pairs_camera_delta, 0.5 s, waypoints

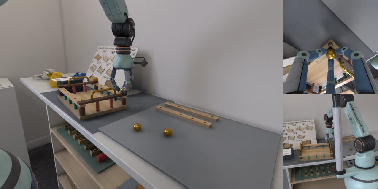R -81 -27 719, -3 96 29, -57 22 -79, 29, tips 0 -23 146, 20 11 146, -19 11 146. Base. Camera 284, 3 -95 -30

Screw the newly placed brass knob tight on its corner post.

position x=+0 y=+0 z=+0 rotation rx=+0.1 ry=+0.3 rz=+0.1 grip=-20 thumb thumb_x=+0 thumb_y=+6 thumb_z=-1 index index_x=-6 index_y=-3 index_z=-2 middle middle_x=+7 middle_y=-4 middle_z=-2 | base forward=+0 left=+0 turn_left=+0.0
